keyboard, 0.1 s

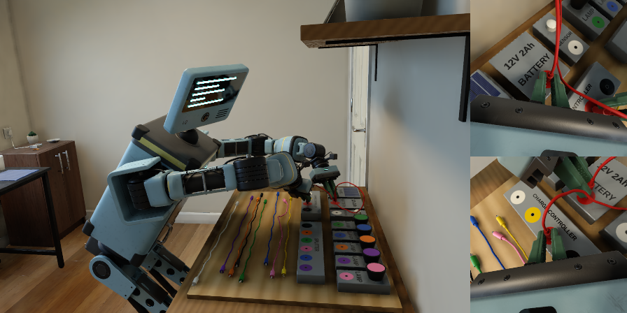R 250 558 1451, 44 74 51, 77 -1 -64, 11. L 362 559 1461, 24 73 -64, -94 0 -34, 11. Base. Camera 631, -1 25 97, 100 6 0

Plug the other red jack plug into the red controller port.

R> x11 L> a1 f5 w1 x11
